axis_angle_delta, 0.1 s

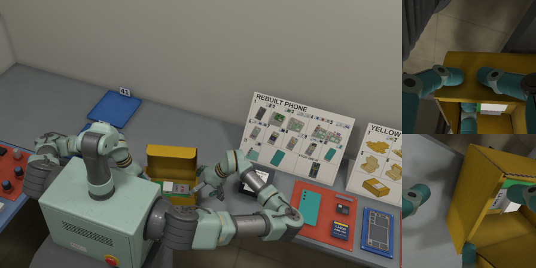R 426 -155 871, 1 49 -87, -6 87 49, 90, tips 0 -53 147, 45 26 146, -47 27 146. L 338 62 856, 4 -35 -94, 69 69 -23, 18, tips 0 18 144, 13 -7 144, -15 -9 145. Base. Camera -528 -425 2151, 68 20 -71, 34 -94 6

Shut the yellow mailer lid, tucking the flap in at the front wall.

right position: 0.0 -0.2 -0.8; rotation: -0.51 0.80 -0.30 2.5; gripper: 8.7; thumb: 0.0 0.0 0.0; index: 0.0 0.0 0.0; middle: -0.1 -1.7 0.1
left position: 0.1 0.0 0.0; rotation: 0.50 0.86 0.08 0.1; gripper: 1.0; thumb: 0.0 -0.4 -0.1; index: -0.5 0.3 -0.2; middle: 0.7 0.4 -0.3
base: 0.0 0.0 0.0
